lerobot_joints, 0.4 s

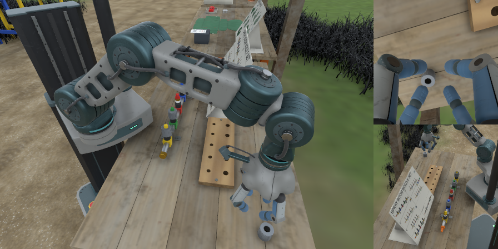R joints 11 -38 45 65 0 71 -45, 659 188 104, -1 0 -100, 31 95 -1, 44, tips 0 -32 158, 32 0 157, 0 31 158, -31 0 158. Torso joints 580. Base. Camera 776 -108 588, -61 46 -65, 61 79 -2
{"j1.pos": 11.1, "j2.pos": -37.7, "j3.pos": 45.2, "j4.pos": 65.0, "j5.pos": -0.4, "j6.pos": 70.7, "j7.pos": -45.0, "grip.pos": 27, "thumb_x.pos": 0.0, "thumb_y.pos": -31.7, "thumb_z.pos": 157.5, "index_x.pos": 31.7, "index_y.pos": 0.0, "index_z.pos": 157.2, "middle_x.pos": 0.0, "middle_y.pos": 31.3, "middle_z.pos": 157.7, "ring_x.pos": -31.4, "ring_y.pos": 0.0, "ring_z.pos": 158.0, "t1.pos": 580.0, "forward.pos": 0.0, "left.pos": 0.0, "turn_left.pos": 0.0}

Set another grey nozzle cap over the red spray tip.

{"j1.pos": 5.3, "j2.pos": -28.7, "j3.pos": 54.9, "j4.pos": 49.1, "j5.pos": 0.9, "j6.pos": 76.0, "j7.pos": -64.6, "grip.pos": 28, "thumb_x.pos": 0.0, "thumb_y.pos": -31.9, "thumb_z.pos": 157.5, "index_x.pos": 32.5, "index_y.pos": 0.0, "index_z.pos": 157.3, "middle_x.pos": 0.0, "middle_y.pos": 32.0, "middle_z.pos": 157.7, "ring_x.pos": -31.5, "ring_y.pos": 0.0, "ring_z.pos": 157.9, "t1.pos": 580.0, "forward.pos": -0.1, "left.pos": 0.0, "turn_left.pos": 0.0}
